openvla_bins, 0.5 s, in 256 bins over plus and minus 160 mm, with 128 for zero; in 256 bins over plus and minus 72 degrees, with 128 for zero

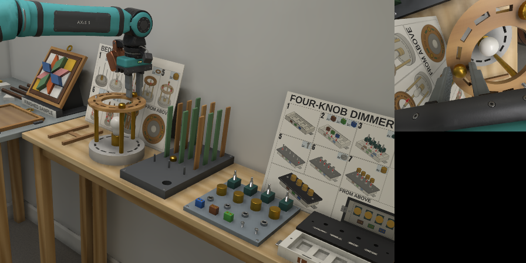R -206 -126 1443, -7 93 36, -66 23 -71, 30. Camera 619, 7 -93 -36

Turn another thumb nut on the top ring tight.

128 128 129 134 54 99 69
